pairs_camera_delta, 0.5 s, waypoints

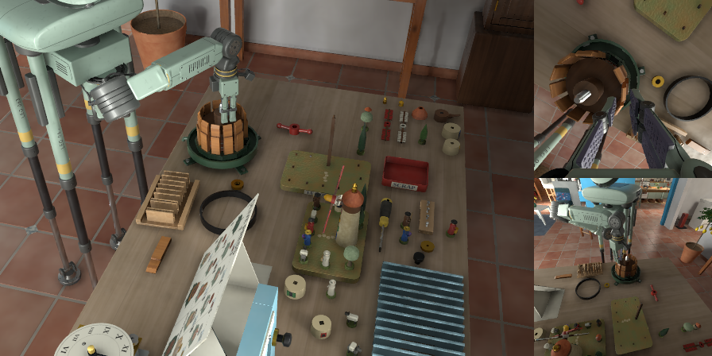R -122 -196 1805, -3 72 69, 32 66 -67, 22. Base. Camera 1251, 2 -75 -66

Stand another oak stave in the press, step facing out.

position x=+1 y=+34 z=+31 rotation rx=-1.7 ry=+1.8 rz=+1.0
